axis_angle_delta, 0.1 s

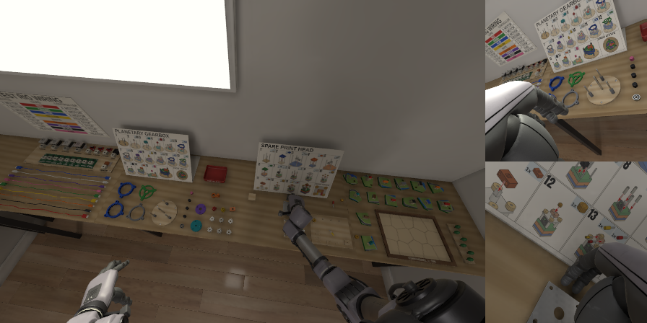R 364 -398 15, 0 0 -100, 77 -64 0, 72, tips 15 4 125, 24 90 126, 5 90 125, -11 40 66, -27 38 59. L 369 320 271, 0 0 -100, -100 0 0, 96, tips 15 12 123, 26 -105 124, 5 -106 125, -16 -106 122, -40 -102 103. Base. Head -28 58. Camera 221 -32 961, 47 -25 -85, -47 -88 0

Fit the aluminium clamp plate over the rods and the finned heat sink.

right position: 0.1 0.1 0.0; rotation: 0.04 0.00 1.00 0.4; gripper: 7.2; thumb: 0.0 0.0 0.0; index: 0.0 0.0 0.0; middle: 0.0 -0.1 0.0; ring: 0.0 0.0 0.0; little: 0.0 0.1 0.0
left position: 0.0 0.0 0.0
